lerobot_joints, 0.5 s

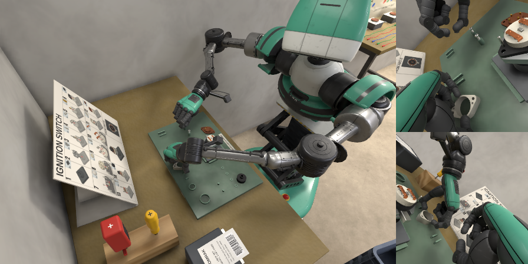R joints 87 67 -76 126 21 -37 52, 598 -120 90, 59 14 -79, 64 51 57, 3, tips 18 34 107, 18 60 108, 7 44 74, -10 40 66, -21 39 59. L joints 105 14 -89 52 116 -64 -58, 660 -21 21, 7 0 -100, -4 100 0, 21, tips 16 -21 107, 17 -71 108, 7 -43 72, -10 -40 63, -21 -39 57. Torso joints 129. Base. Camera 851 440 745, -34 -58 -74, -87 50 0
{"right_j1.pos": 86.6, "right_j2.pos": 66.8, "right_j3.pos": -76.2, "right_j4.pos": 126.3, "right_j5.pos": 21.2, "right_j6.pos": -36.7, "right_j7.pos": 51.6, "right_grip.pos": 3, "right_thumb_x.pos": 17.7, "right_thumb_y.pos": 34.1, "right_thumb_z.pos": 106.6, "right_index_x.pos": 18.4, "right_index_y.pos": 59.8, "right_index_z.pos": 107.9, "right_middle_x.pos": 6.6, "right_middle_y.pos": 43.9, "right_middle_z.pos": 74.1, "right_ring_x.pos": -10.1, "right_ring_y.pos": 40.2, "right_ring_z.pos": 66.0, "right_little_x.pos": -21.1, "right_little_y.pos": 39.4, "right_little_z.pos": 59.1, "left_j1.pos": 104.6, "left_j2.pos": 14.0, "left_j3.pos": -88.9, "left_j4.pos": 52.2, "left_j5.pos": 116.1, "left_j6.pos": -63.8, "left_j7.pos": -57.9, "left_grip.pos": 22, "left_thumb_x.pos": 16.3, "left_thumb_y.pos": -21.0, "left_thumb_z.pos": 106.7, "left_index_x.pos": 16.8, "left_index_y.pos": -70.6, "left_index_z.pos": 107.6, "left_middle_x.pos": 6.6, "left_middle_y.pos": -43.4, "left_middle_z.pos": 71.7, "left_ring_x.pos": -10.0, "left_ring_y.pos": -40.2, "left_ring_z.pos": 63.1, "left_little_x.pos": -21.4, "left_little_y.pos": -39.2, "left_little_z.pos": 57.0, "t1.pos": 128.5, "forward.pos": 0.0, "left.pos": 0.0, "turn_left.pos": 0.0}

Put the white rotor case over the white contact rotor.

{"right_j1.pos": 86.6, "right_j2.pos": 66.7, "right_j3.pos": -76.2, "right_j4.pos": 126.3, "right_j5.pos": 21.2, "right_j6.pos": -36.7, "right_j7.pos": 51.6, "right_grip.pos": 2, "right_thumb_x.pos": 17.7, "right_thumb_y.pos": 34.2, "right_thumb_z.pos": 106.5, "right_index_x.pos": 18.3, "right_index_y.pos": 59.8, "right_index_z.pos": 108.0, "right_middle_x.pos": 6.5, "right_middle_y.pos": 43.1, "right_middle_z.pos": 73.7, "right_ring_x.pos": -10.1, "right_ring_y.pos": 40.2, "right_ring_z.pos": 66.2, "right_little_x.pos": -21.5, "right_little_y.pos": 39.4, "right_little_z.pos": 59.3, "left_j1.pos": 105.5, "left_j2.pos": 13.8, "left_j3.pos": -88.3, "left_j4.pos": 52.0, "left_j5.pos": 116.0, "left_j6.pos": -64.8, "left_j7.pos": -57.4, "left_grip.pos": 6, "left_thumb_x.pos": 17.0, "left_thumb_y.pos": -27.6, "left_thumb_z.pos": 104.5, "left_index_x.pos": 17.9, "left_index_y.pos": -63.0, "left_index_z.pos": 105.3, "left_middle_x.pos": 6.6, "left_middle_y.pos": -43.4, "left_middle_z.pos": 65.8, "left_ring_x.pos": -9.9, "left_ring_y.pos": -40.7, "left_ring_z.pos": 58.1, "left_little_x.pos": -20.9, "left_little_y.pos": -40.0, "left_little_z.pos": 52.9, "t1.pos": 128.5, "forward.pos": 0.0, "left.pos": 0.0, "turn_left.pos": 0.0}
